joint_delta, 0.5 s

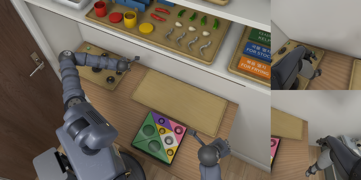R joints 84 65 -62 124 -110 90 -126, 492 -260 1077, 0 0 -100, 100 0 0, 96, tips 15 -12 123, 21 106 124, 4 106 125, -13 107 122, -28 104 102. L joints 90 79 -108 113 41 -80 128, 497 484 890, 27 -3 -96, -21 -98 -2, 20, tips 15 -22 124, 15 -71 125, 6 -43 74, -10 -40 66, -22 -39 59. Torso joints 665. Base. Camera 91 -295 2043, 26 44 -86, 84 -55 -3

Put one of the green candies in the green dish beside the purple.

R500501500500500500500500t500500500 L458534517376493569517500t500500500i500500500m500500500r500500500l500500500 B500500500
